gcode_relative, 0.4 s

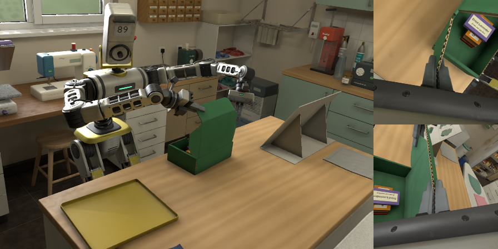R 567 19 264, 39 85 -36, 67 0 74, 2. L 580 259 172, 20 -42 -88, -91 -41 -1, 2. Base. Camera 1374 -974 756, -61 69 -40, 72 69 8

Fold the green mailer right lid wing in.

T1 G91 G1 X-8.3 Y-0.1 Z-13.2 A0.0 B-17.6 C0.0 S0.0
T2 G91 G1 X0.0 Y0.0 Z0.0 A0.0 B0.0 C0.0 S0.0
